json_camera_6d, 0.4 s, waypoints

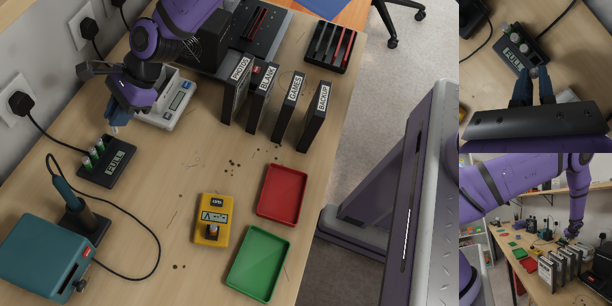R -235 -75 751, -54 69 49, -59 -72 37, 13. Camera 719, 9 -50 -86
{"arm": {"position": [-0.235, -0.075, 0.751], "rotation": [-0.607, 0.091, -0.789, -0.587, -0.720, 0.369], "gripper": 0.013}}

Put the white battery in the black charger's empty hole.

{"arm": {"position": [-0.241, -0.070, 0.750], "rotation": [-0.607, 0.091, -0.789, -0.587, -0.721, 0.369], "gripper": 0.000}}
